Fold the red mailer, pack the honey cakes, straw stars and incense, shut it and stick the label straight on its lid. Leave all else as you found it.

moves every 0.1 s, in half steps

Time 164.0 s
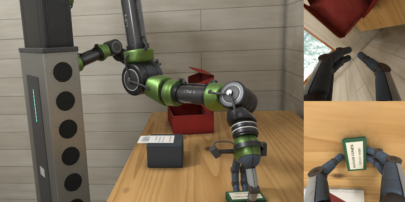C511 R550596436500600500497500600053t500465645i512535647m488535647e489532514 L503537655596527495487560579014t500516646i512485647m488485646e391525585

Rt500504499i500496499m500496499
Rt500502500i500497500m500497500
Rt500504500i500497500m500497500
Rt500509499i500493499m500493499
Rt500515497i500489498m500489498
Rt500513497
Rt500514497i500488498m500488498
Rt500514496i500487497m500487497
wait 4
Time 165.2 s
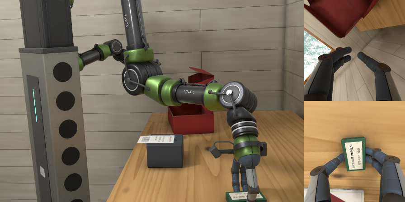C511 R550596436500600500497500600044t500470645i512531646m488531646e489532514 L503537655596527495487560579014t500516646i512485647m488485646e391525585

R498492501
R498478501
R499462503
R501444516499496503500
R501434538497492507500
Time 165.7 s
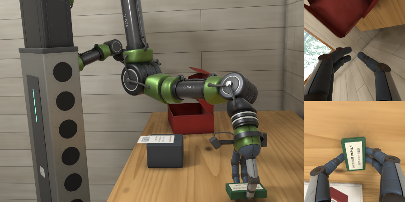C511 R550591436500600500497500600044t500470645i512531646m488531646e488532515 L503537655596527495487560579014t500516646i512485647m488485646e391525585

R502436573492486513500
R504448605488480518500
R506460633485474522500
R504468645485472524500
R502472652485470524500
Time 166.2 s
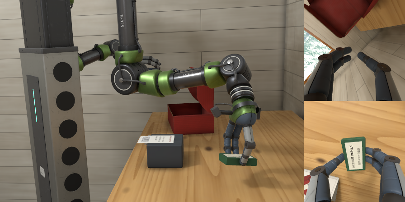C511 R551579459487599490481508598044t500470645i512531646m488531646e479532523 L503537655596527495487560579014t500516646i512485647m488485646e391525585

R500476653487470523500
R498476654490470521500
R494476655492468520500
R488478654494466516500
R483478652497464514500
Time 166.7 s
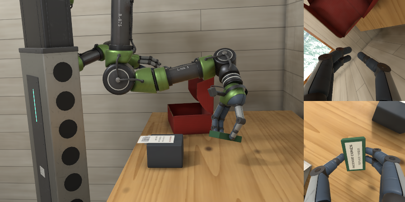C511 R551574492476594475457512589044t500470645i512531646m488531646e470532521 L503537655596527495487560579014t500516646i512485647m488485646e391525585

R474480651502460511500
R467478651506456506500
R458480647512452500500
R450482646518450495500
R442482641521450491500
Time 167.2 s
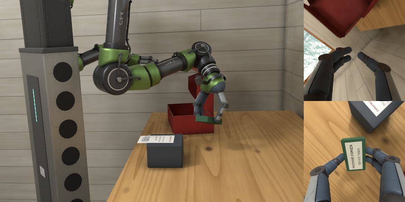C511 R543569528485595472427508567044t500470645i512531646m488531646e465531512 L503537655596527495487561579014t500516646i512485647m488485646e391525585

R436484640524450489500
R432486638526452488500
R432488638528454489500
R434490639527456490500
R437492642523458492500
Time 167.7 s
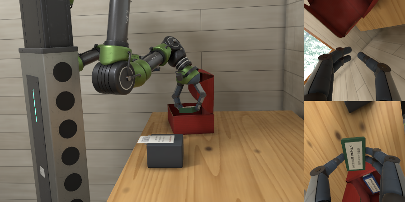C511 R531566555501599485409508542044t500470645i512531646m488531646e468529500 L503537655596527495487560579014t500516646i512485647m488485646e391525585

R444494644520462494500
R451496647518464498500
R463496651514464503500
R473498652512466507500
R483498650508466509500
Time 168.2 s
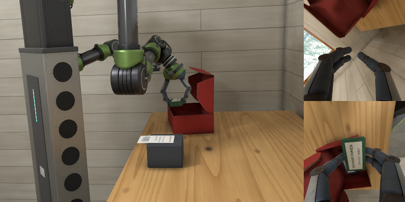C511 R521565590505600497401506513044t500470645i512531646m488531646e479532511 L503537655596527495487561579014t500516646i512485647m488485646e391525585

R490498641507468510500
R495496613504474509500
R499498582503482508500
R501498545502488503500
R500498519
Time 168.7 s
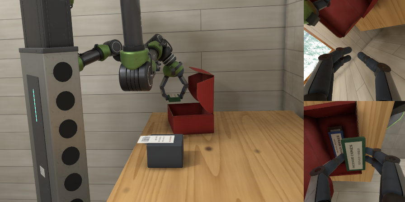C511 R520565611500600499400500498044t500470645i512531646m488531646e484532529 L503537656596527495487561579014t500516646i512485647m488485646e391525585

R499498503503498501500
hold
hold
R509508499
R519520500
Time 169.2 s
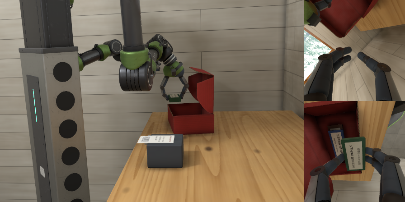C511 R521566611500600500400500497044t500470645i512531646m488531646e484532529 L503537656596527495487561579014t500516646i512485647m488485646e391525585

R535538499
R549550499
R562562500
R565566500
R558562500
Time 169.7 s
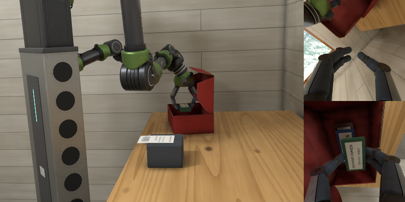C511 R533578611499600500400499497044t500470645i512531646m488531646e485532530 L503537656596527495487561579014t500516646i512485647m488485646e391525585

R545556499
R528544499
R513532498t500511497i500491498m500491498
R503518498t500504500i500497500m500497500
Rt500499500i500501500m500501500
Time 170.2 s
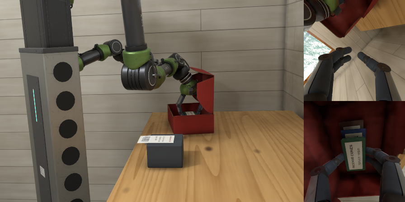C511 R538586611500600500400500497045t500470645i512532646m488532646e486532531 L503537656596527495487561579014t500516646i512485647m488485646e391525585

R499502498t500498500i500502500m500502500
Rt500497500i500503500m500503500
hold
Rm500501500
Rt500498500
Rt500495500i500503500m500503500
hold
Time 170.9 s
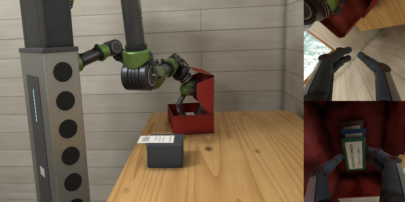C511 R538587611500600500400500497054t500464645i512536647m488535647e486532531 L503537656596527495487561579014t500516646i512485647m488485646e391525585

hold
hold
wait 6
R497490499 L509508511490496499500
R494478499 L523518523477488501500
R480458499 L543532548458478501500
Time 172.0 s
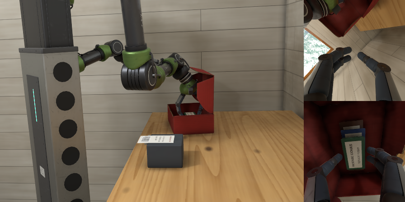C511 R538585611500600501400500497059t500461645i512538647m488537647e486532531 L505538657596526496485565575014t500516646i512485647m488485646e393526587

R462440496t500498500i500502500m500502500 L561544568441468505500
R440426496 L573552589428458507500
R425422494t500496500i500504500m500504500 L577552600421450511500
R425428494m500504500 L572546603423446514500
R435440495t500496500i500504500m500504500 L565536599428446518500
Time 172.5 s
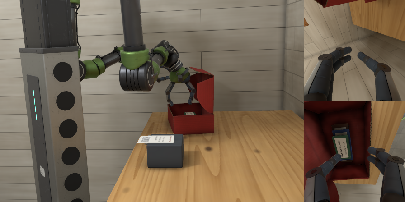C511 R526570611501600501400501497066t500458645i512541647m488541647e484532529 L520549676594533511465590525014t500516646i512485647m488485646e413532607

R457460497t500489500i500511500m500511500 L550524580444454517500
R477478498t500488500i500513500m500512500 L533514557460466516500
R491490497i500510500 L517506530478482510500
hold
Rt500498500m500502500 L501498502497498502500
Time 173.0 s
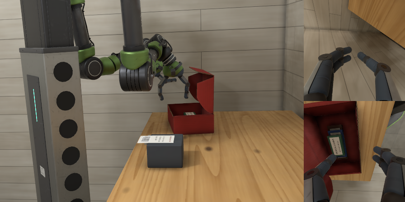C511 R520565611500600500400500497090t500446645i512553647m488553647e484532529 L528554689586547520455589490014t500516646i512485647m488485646e427531620

hold
L499498498
hold
B498504494
B496512484
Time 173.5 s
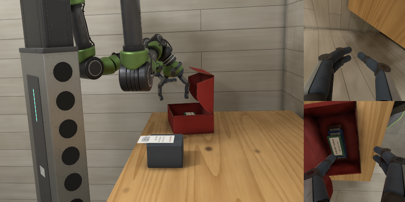C511 R520565611500600500400500497092t500445645i512554647m488554647e483532529 L528554689586547520454588489014t500516646i512485647m488485646e427531621

R497498499 B493521472
L494498502 B490530461
B487538451
B485544442
B484549435
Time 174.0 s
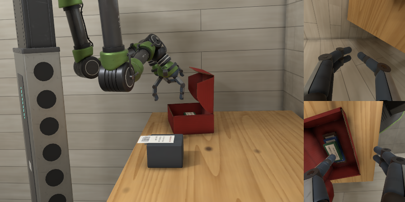C511 R514565607500600501401500511092t500445645i512554647m488554647e464532532 L533553683588547508453588496014t500516646i512485647m488485646e423531632

B483553429
B482557425
B482559422
B482559422
B483557424
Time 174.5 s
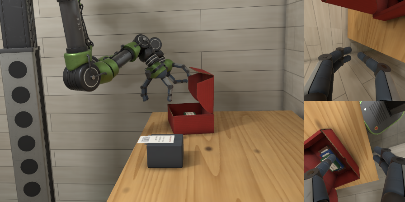C511 R500565603500600501409500541092t500445645i512554647m488554647e432532545 L541553670586547481454588510014t500516646i512485647m488485646e421531653

B483555427
B484551432
B485546439
B487540447
B489532456
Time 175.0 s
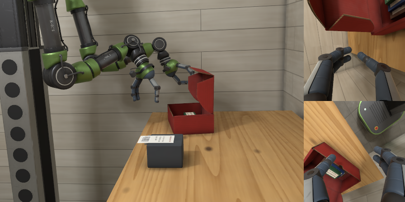C511 R489565604500600500421500562092t500445645i512554647m488554647e409532564 L545554659579547461458588521014t500516646i512485647m488485646e424531670

B491524467
B494516479
B497508490
hold
hold
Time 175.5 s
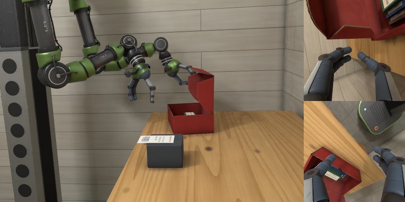C511 R486565604500600500426500567092t500445645i512554647m488554647e402532570 L545554655576547455459588524014t500516646i512485647m488485646e426531675

hold
hold
hold
R506496506509508499500
R517492508519518497500
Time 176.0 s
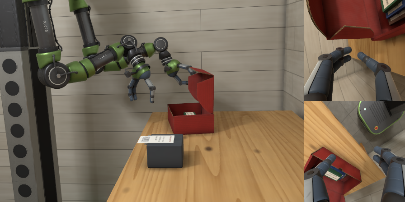C511 R486565604500600501427499568092t500445645i512554647m488554647e403532570 L545554655576547455459588524014t500516646i512485647m488485646e426531675

R536484515537536495500
R551474519552550492500
R565462519564562492500
R575452516570570490500
R583440506571574492500
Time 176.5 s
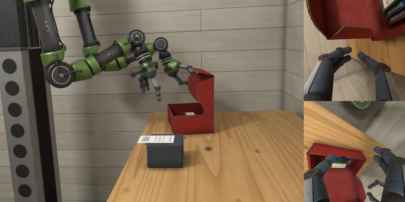C511 R496560608511594532451477584092t500445645i512554647m488554647e408532571 L545554655576547455459588524014t500516646i512485647m488485646e426531675

R586430496572576493500
R588422481572576496500
R587418469572576496500
R583416455569576500500
R580418447568574505500
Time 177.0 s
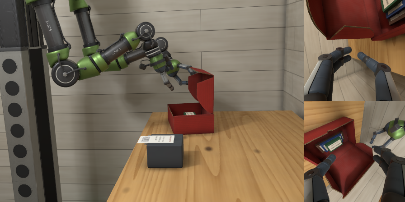C511 R518542605547563562501429570092t500445645i512554647m488554647e415530569 L545554655576547455459588524014t500516646i512485647m488485646e426531675

R577434447566572517500
R576456452562570526500
R570484461556564538500
R563504468550558544500
R547512476538544540500
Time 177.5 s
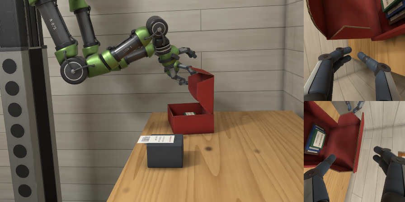C511 R534533596567547558540412526092t500445645i512554647m488554647e426527566 L545554655576547455459588524014t500516646i512485647m488485646e426531675

R531512485527532530500
R515506490515518516500
R504502495507508507500
hold
hold
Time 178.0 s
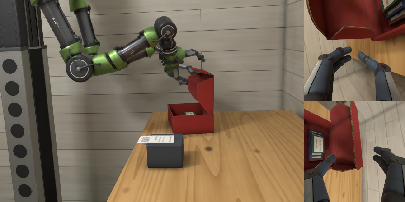C511 R539535593569549553557418502092t500445645i512554647m488554647e431526565 L545553655576547455459588524014t500516646i512485647m488485646e426531675

hold
R507506507 L495498492
R518514517 L490496485
R533528531 L484496472
R544540541 L481496467
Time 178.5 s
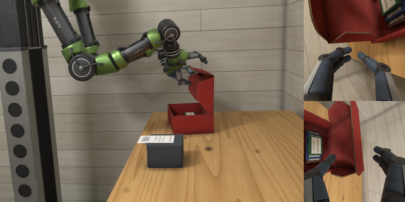C511 R544539597569550553557418502092t500445645i512554647m488554647e433525566 L544553652576547455459588524014t500516646i512485647m488485646e425531675

R550548546500502500500 L480498465
R547550546 L479500471
R529544536 L480504480
R504538524 L478506488
R478526510 L475510495
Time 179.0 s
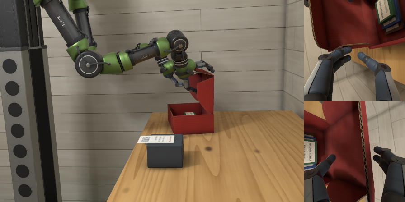C511 R551549605569550552557418502092t500445645i512554647m488554647e438523569 L540554647576547455459588524014t500516646i512485647m488485646e421532674

R459518503 L469514496
R447514499 L467518498
R443512497 L465520497
R441514498499500503500 L466524499
R441516498499500506500i500497500m500497500 L468526499t500503500i500497500m500497500
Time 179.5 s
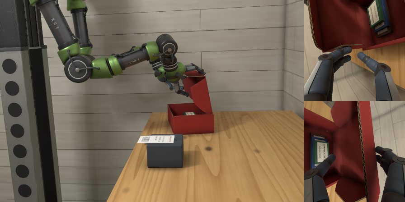C511 R540552604569550552557418502095t500445645i512557646m488557646e428527569 L533559646576547455459588524014t500516646i512485647m488485646e413532675

R444520498500500507500m500496500 L466524506
R444524498499500510500i500495500m500495500 L460522512t500503500i500496500m500497500
R444528498499500513500i500495501m500494501 L443512518503500505500t500504500i500496500m500496500
R444532498498500516500i500494501m500493501 L427504517508502512500
R447532499499500517500i500493501m500494501 L411498499514504522500t500505500i500495500m500495500
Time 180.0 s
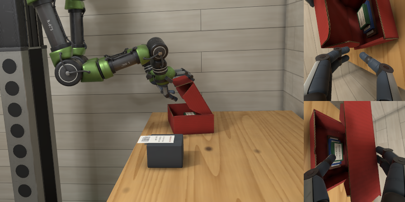C511 R528557604565555552563423502094t500445645i512557646m488554646e419530568 L521562649574551456456586526025t500522646i512480647m488480646e404532676

R447534499499500517500i500492501m500495501 L404496474518506531500t500503500
R450536500501500516500 L407496442518506531500t500505500i500495500m500494500
R453536497500500514500i500495501 L419496417516506525500t500503500m500497500
R461532499500500512500m500498500 L434498395511504517500t500505500i500495500m500494500
R467528500499500510500m500499500 L448500384m500497500
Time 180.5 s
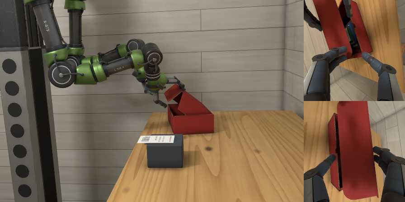C511 R518565604559562552571430502090t500445645i512551647m488552647e413531567 L503562634561569461442573537038t500528646i512473647m488473647e400532679

R477520501i500499500 L462500391t500506500i500494500m500494500
R484514501m500499500 L470500410t500503500i500497500m500497500
R490506499499498503500i500501500m500499500 L479498439498502501500t500505500i500494500m500494500
L487498466
Ri500501500 L495498484
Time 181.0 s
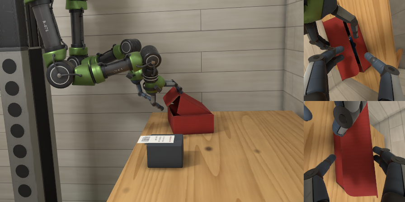C511 R515567604557563552573432503091t500445645i512552647m488554647e411531567 L498562619560569461442572538051t500534646i512466647m488466647e404532680

Ri500502500
hold
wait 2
L503506501
R498500501 L510516501
L521532498
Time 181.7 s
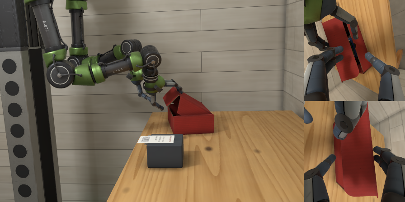C511 R515567604557564552573432503092t500445645i512554647m488554647e411531567 L499563619560569460442572538052t500535646i512466647m488466647e405532679

L528542499500498500500
L532546498
L533544500
L534536501
L533528502
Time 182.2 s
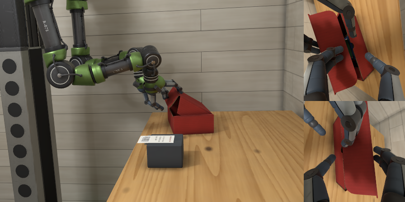C511 R515567604557564552573432503092t500445645i512554647m488554647e411531567 L506573618560569461441572537052t500535646i512466647m488465647e409532677

R496502498 L527522501
R497506495 L520518501
R493512490 L510514501
R491516487 L503512501
R488522486499500503500 L497514499
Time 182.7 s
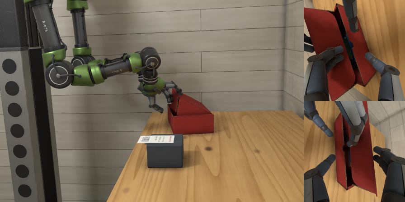C511 R515569603557563552573432503092t500445645i512554647m488554647e410531567 L510577618560569461442572537052t500535646i512466647m488466646e411532675

R486524490 L493518500
R486526493 L491518501
R485526495499500503500 L491518501
R486522497m500496501 L490514499
R489518498m500495501 L484510501m500497501
